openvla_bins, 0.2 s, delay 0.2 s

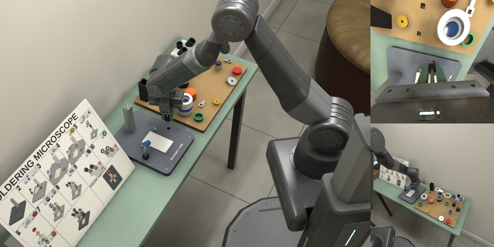R -61 -25 1555, 1 64 77, 98 14 -13, 17. Base. Camera 1236, -1 -64 -77

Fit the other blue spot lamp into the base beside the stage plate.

129 135 135 128 132 135 16 128 128 128
